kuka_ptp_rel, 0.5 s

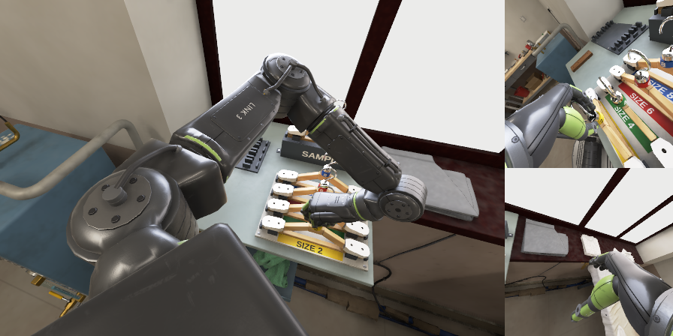R joints 94 28 -65 88 -120 96 -128, 578 -114 399, 0 0 -100, 100 0 0, 96, tips 15 -12 123, 21 106 124, 4 106 125, -13 107 122, -28 104 102. L joints 93 27 -116 104 95 -103 -166, 379 195 129, 1 2 -100, 46 -89 -2, 21, tips 15 -27 124, 24 -64 126, 6 -63 125, -10 -43 56, -22 -42 51. Torso joints 475. Base. Head 54 48. Camera 71 64 646, 39 54 -74, 81 -59 0

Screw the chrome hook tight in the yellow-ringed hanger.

R: PTP_REL {A1 -0.11, A2 0.03, A3 -0.05, A4 0.04, A5 -0.06, A6 -0.10, A7 0.03}
L: PTP_REL {A1 0.95, A2 1.29, A3 1.79, A4 -1.99, A5 5.91, A6 0.36, A7 4.79}
L: GRIP(41.0)
L: SET_thumb({thumb_x -0.1, thumb_y 6.3, thumb_z 0.1})
L: SET_index({index_x -0.9, index_y -8.8, index_z 0.1})
L: SET_middle({middle_x 0.0, middle_y -9.8, middle_z 0.0})
L: SET_ring({ring_x 0.1, ring_y 2.4, ring_z 6.8})
L: SET_little({little_x -0.6, little_y 1.2, little_z 5.9})
SET_torso({t1 1.0})
